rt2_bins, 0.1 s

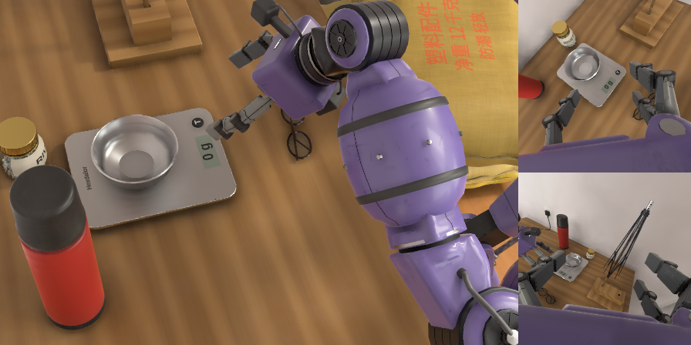R 496 -373 1330, 90 28 -33, 32 -95 7, 128. L 615 -94 1065, 43 -44 -79, -68 -73 3, 96. Camera 833 571 1885, -21 -54 -81, -95 30 5

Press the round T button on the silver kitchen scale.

0 128 128 128 128 128 128 0 124 136 129 127 126 127 2
